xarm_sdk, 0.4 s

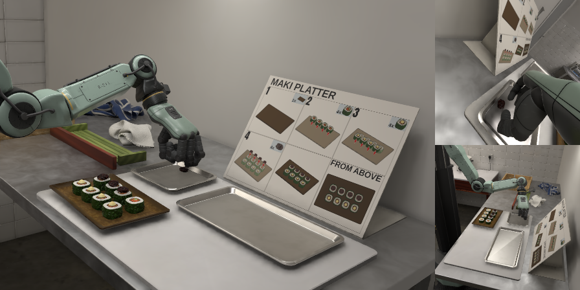R 628 171 32, 0 0 -100, 64 -77 0, 15, tips 22 33 129, 23 81 131, 8 53 90, -13 48 80. Base. Camera 302 -1022 473, 32 90 -29, 95 -32 7
arm.set_servo_cartesian([627.8, 171.1, 31.9, -179.9, -0.1, 40.0])
arm.set_gripper_position(109)
arm.move_thumb(22.4, 32.8, 129.0)
arm.move_index(22.9, 80.5, 130.6)
arm.move_middle(8.2, 52.7, 89.6)
arm.move_ring(-13.3, 48.1, 79.9)
base.move(0.0, 0.0, 0.0)

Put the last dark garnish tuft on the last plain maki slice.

arm.set_servo_cartesian([630.6, 171.7, 29.9, -179.9, -0.1, 40.0])
arm.set_gripper_position(111)
arm.move_thumb(22.5, 32.9, 129.0)
arm.move_index(22.6, 80.5, 130.6)
arm.move_middle(8.2, 52.8, 89.8)
arm.move_ring(-13.2, 48.1, 80.0)
base.move(0.1, 0.0, 0.0)
